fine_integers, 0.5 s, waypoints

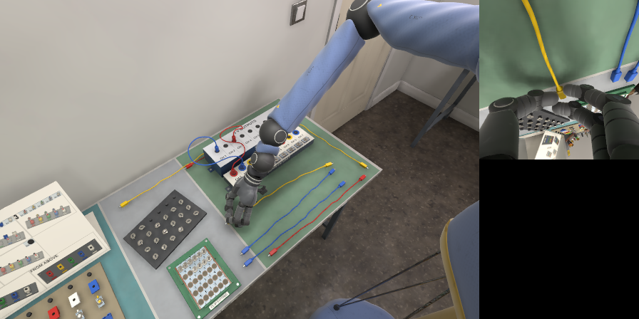R 648 -286 28, 37 44 -82, -52 83 22, 0, tips 0 -12 159, 15 15 162, -15 -1 156. Base. Camera 494 119 921, 15 -60 -79, -98 -20 -4
64805,-28641,2814,-6359,25234,4868,0,0,-1219,15926,1517,1535,16213,-1517,-70,15578,0,0,0

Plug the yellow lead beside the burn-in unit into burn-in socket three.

69764,-27157,12661,-8652,24291,3215,0,0,818,14449,1517,-1061,14702,-1517,-801,15093,-4,1,1
